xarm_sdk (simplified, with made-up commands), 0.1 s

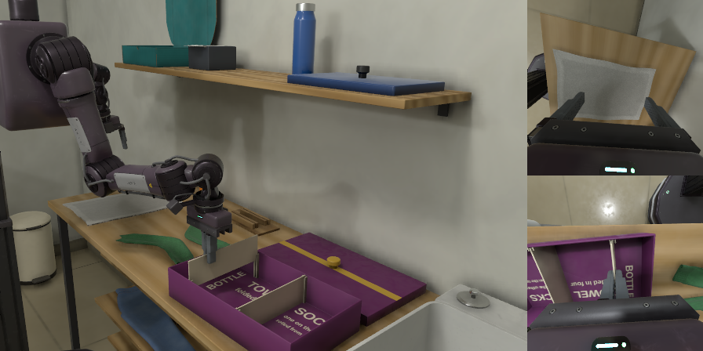R 249 -573 112, 1 0 -100, -7 100 0, 2. L 354 240 193, 18 0 -98, 98 9 18, 110. Base. Camera -307 -1423 607, 62 73 -28, 77 -64 2
right.set_servo_cartesian([249.5, -573.0, 111.8, -179.9, 0.4, -175.8])
right.set_gripper_position(16)
left.set_servo_cartesian([354.1, 239.7, 192.7, 169.8, 1.0, 95.0])
left.set_gripper_position(850)
base.move(0.0, 0.0, 0.0)

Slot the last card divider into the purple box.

right.set_servo_cartesian([249.9, -573.0, 92.1, -180.0, 0.0, -175.8])
right.set_gripper_position(0)
left.set_servo_cartesian([354.2, 239.6, 192.7, 169.8, 1.0, 95.0])
base.move(0.0, 0.1, 0.0)
